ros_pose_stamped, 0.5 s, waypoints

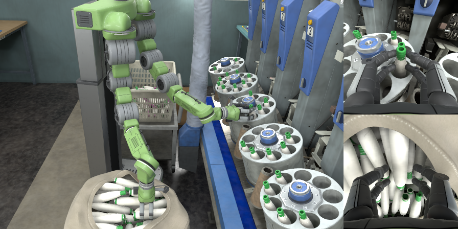R 265 -520 614, -1 0 -100, 23 -97 0, 51, tips 19 -33 147, 18 34 147, -18 34 147, -18 -34 147. L 691 -42 887, 87 49 -10, 50 -86 12, 15, tips 18 15 146, 18 -15 145, -18 -18 146, -18 18 146. Base. Camera 464 -1323 1566, -12 86 -50, 99 15 3
right_pose: {position: {x: 0.2649, y: -0.5204, z: 0.6137}, orientation: {x: -0.993, y: -0.117, z: 0.007, w: 0.001}}
right_gripper: {position: 0.0513}
right_thumb: {thumb_x: 0.0186, thumb_y: -0.0329, thumb_z: 0.1469}
right_index: {index_x: 0.0184, index_y: 0.0344, index_z: 0.1468}
right_middle: {middle_x: -0.0184, middle_y: 0.0344, middle_z: 0.1469}
right_ring: {ring_x: -0.0184, ring_y: -0.0339, ring_z: 0.1468}
left_pose: {position: {x: 0.6907, y: -0.0425, z: 0.8869}, orientation: {x: -0.702, y: -0.233, z: -0.660, w: 0.132}}
left_gripper: {position: 0.0145}
left_thumb: {thumb_x: 0.0185, thumb_y: 0.0154, thumb_z: 0.1459}
left_index: {index_x: 0.0184, index_y: -0.0151, index_z: 0.1454}
left_middle: {middle_x: -0.0184, middle_y: -0.0180, middle_z: 0.1464}
left_ring: {ring_x: -0.0184, ring_y: 0.0177, ring_z: 0.1464}
base: {forward: 0.0000, left: 0.0000, turn_left: 0.000}

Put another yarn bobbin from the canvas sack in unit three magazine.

right_pose: {position: {x: 0.2634, y: -0.5205, z: 0.5889}, orientation: {x: -0.993, y: -0.116, z: 0.002, w: 0.000}}
right_gripper: {position: 0.0391}
right_thumb: {thumb_x: 0.0186, thumb_y: -0.0265, thumb_z: 0.1455}
right_index: {index_x: 0.0184, index_y: 0.0257, index_z: 0.1454}
right_middle: {middle_x: -0.0184, middle_y: 0.0258, middle_z: 0.1455}
right_ring: {ring_x: -0.0184, ring_y: -0.0253, ring_z: 0.1455}
left_pose: {position: {x: 0.6906, y: -0.0429, z: 0.8871}, orientation: {x: -0.702, y: -0.233, z: -0.660, w: 0.132}}
left_gripper: {position: 0.0290}
left_thumb: {thumb_x: 0.0185, thumb_y: 0.0261, thumb_z: 0.1461}
left_index: {index_x: 0.0184, index_y: -0.0249, index_z: 0.1457}
left_middle: {middle_x: -0.0184, middle_y: -0.0273, middle_z: 0.1466}
left_ring: {ring_x: -0.0184, ring_y: 0.0262, ring_z: 0.1466}
base: {forward: 0.0000, left: 0.0000, turn_left: 0.001}
